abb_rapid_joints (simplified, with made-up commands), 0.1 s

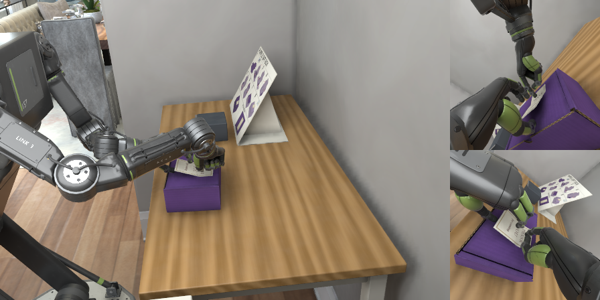R joints 54 19 -47 65 78 -73 -53, 559 -63 85, 0 4 -100, 17 99 4, 0, tips 32 78 94, 27 111 121, 6 40 64, -10 38 59, -22 37 55. L joints 24 -2 -62 96 -52 -90 53, 487 -9 110, 53 37 -77, -82 -1 -57, 46, tips 15 -11 122, 24 -72 125, 6 -72 125, -10 -41 63, -22 -39 56. Torso joints 459. Base. Camera 621 -1114 701, 0 89 -45, 100 -3 -6
T_ROB_R: MoveAbsJ [54.2,18.6,-47.1,64.5,77.5,-73.5,-53.1], v10, fine, tool0;
T_ROB_R: g_MoveTo 0.0;
T_ROB_R: Set_thumb [32.5,78.0,94.2];
T_ROB_R: Set_index [26.7,111.1,120.9];
T_ROB_R: Set_middle [5.8,40.0,64.1];
T_ROB_R: Set_ring [-9.9,37.9,58.9];
T_ROB_R: Set_little [-22.1,37.2,54.9];
T_ROB_L: MoveAbsJ [24.2,-1.6,-62.2,96.0,-52.1,-90.3,53.4], v10, fine, tool0;
T_ROB_L: g_MoveTo 46.1;
T_ROB_L: Set_thumb [14.7,-11.0,122.5];
T_ROB_L: Set_index [24.0,-72.2,125.1];
T_ROB_L: Set_middle [6.3,-72.0,125.5];
T_ROB_L: Set_ring [-10.3,-40.9,62.6];
T_ROB_L: Set_little [-21.8,-39.1,56.4];
Set_torso [459.4];
Set_base [0.0,0.0,0.0];

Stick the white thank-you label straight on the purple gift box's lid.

T_ROB_R: MoveAbsJ [54.5,18.4,-48.4,63.8,75.5,-73.4,-51.6], v80, fine, tool0;
T_ROB_R: Set_thumb [33.1,78.3,94.6];
T_ROB_R: Set_index [20.5,98.0,124.8];
T_ROB_R: Set_middle [5.8,39.6,64.1];
T_ROB_R: Set_ring [-9.9,38.0,58.9];
T_ROB_R: Set_little [-21.7,37.0,55.4];
T_ROB_L: MoveAbsJ [27.8,-1.7,-61.9,96.0,-44.2,-93.7,51.0], v150, fine, tool0;
T_ROB_L: g_MoveTo 45.9;
T_ROB_L: Set_thumb [14.7,-12.0,123.5];
T_ROB_L: Set_index [23.5,-73.2,125.7];
T_ROB_L: Set_middle [6.2,-71.9,125.7];
T_ROB_L: Set_ring [-10.2,-40.7,63.9];
T_ROB_L: Set_little [-21.5,-39.3,57.6];
Set_torso [457.7];
Set_base [0.0,-0.2,0.0];
